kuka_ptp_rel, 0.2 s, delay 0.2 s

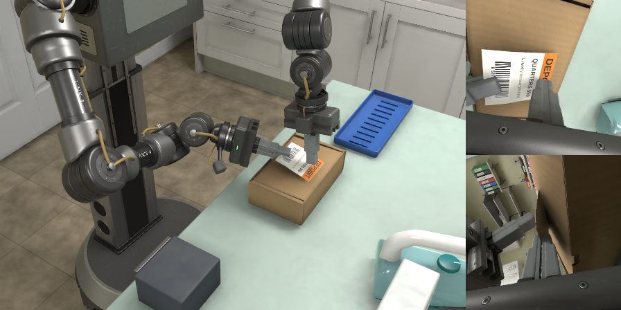R joints 45 26 -104 113 65 -43 -61, 540 -42 88, 90 41 -17, -18 -1 -98, 0. L joints 97 -4 -113 71 -61 6 81, 605 -31 99, 19 -12 -97, 98 7 18, 0. Torso joints 783. Base. Camera 1031 -893 863, -47 62 -62, 80 60 0

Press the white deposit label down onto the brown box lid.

R: PTP_REL {A1 0.23, A2 0.15, A3 0.14, A4 0.44, A5 -0.08, A6 -0.35, A7 -0.14}
R: GRIP(0.0)
L: PTP_REL {A1 0.18, A2 -0.27, A3 -1.25, A4 -0.07, A5 1.15, A6 0.56, A7 0.45}
L: GRIP(0.4)
SET_torso({t1 -3.6})
